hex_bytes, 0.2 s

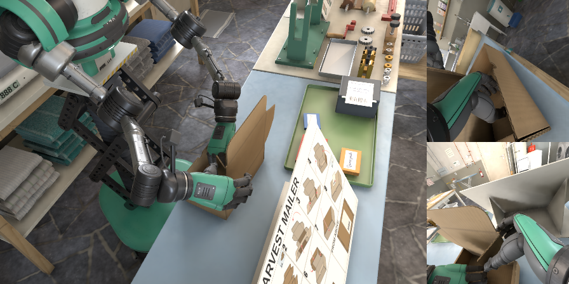R -5 621 480, 39 58 72, 86 4 -50, 66, tips 13 -9 124, 21 72 125, 4 72 125, -12 73 122, -27 76 109. L -28 765 618, 27 94 -20, 51 3 86, 42, tips 15 -19 124, 21 -75 125, 4 -76 125, -12 -75 121, -27 -78 109. Base. Camera 784, -6 73 69, 100 9 0

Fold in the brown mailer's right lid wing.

80B7F48108008008006D68008008008007A180180079D8018007918017FE79B800800800800800800800849800800800800800800800800800800800800800800800800800800
